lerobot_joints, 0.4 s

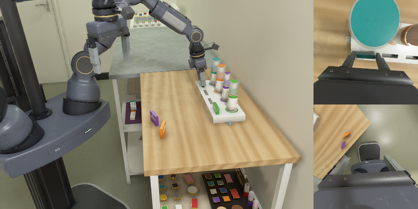R joints -48 30 1 74 -13 92 50, 373 56 309, 0 0 -100, 0 -100 0, 110. L joints 44 26 -5 86 -13 44 -2, 386 596 49, 13 11 -98, 65 -76 0, 61. Torso joints 503. Base. Camera 920 -453 564, -54 69 -48, 81 59 -5
{"right_j1.pos": -48.2, "right_j2.pos": 29.8, "right_j3.pos": 0.6, "right_j4.pos": 73.7, "right_j5.pos": -13.4, "right_j6.pos": 91.9, "right_j7.pos": 50.1, "right_grip.pos": 100, "left_j1.pos": 44.2, "left_j2.pos": 25.9, "left_j3.pos": -4.9, "left_j4.pos": 86.0, "left_j5.pos": -13.3, "left_j6.pos": 43.6, "left_j7.pos": -1.5, "left_grip.pos": 55, "t1.pos": 503.3, "forward.pos": 0.0, "left.pos": 0.0, "turn_left.pos": 0.0}

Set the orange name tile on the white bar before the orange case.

{"right_j1.pos": -48.2, "right_j2.pos": 29.7, "right_j3.pos": 0.6, "right_j4.pos": 73.7, "right_j5.pos": -13.4, "right_j6.pos": 91.9, "right_j7.pos": 50.1, "right_grip.pos": 100, "left_j1.pos": 44.0, "left_j2.pos": 25.2, "left_j3.pos": -4.9, "left_j4.pos": 85.9, "left_j5.pos": -13.3, "left_j6.pos": 44.4, "left_j7.pos": -1.6, "left_grip.pos": 61, "t1.pos": 503.3, "forward.pos": 0.1, "left.pos": -0.1, "turn_left.pos": 0.0}
